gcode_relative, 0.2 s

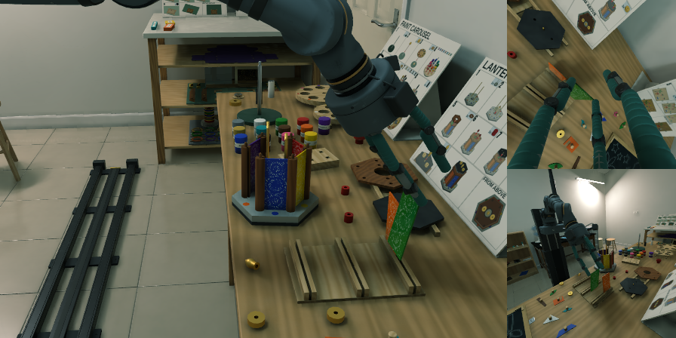R 891 -135 1012, 60 3 -80, 80 2 60, 63. Base. Camera 564 -799 1360, 9 90 -43, 99 -10 0

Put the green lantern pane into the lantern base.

G91 G1 X-21.8 Y24.0 Z31.0 A2.7 B4.7 C6.3 S56.5
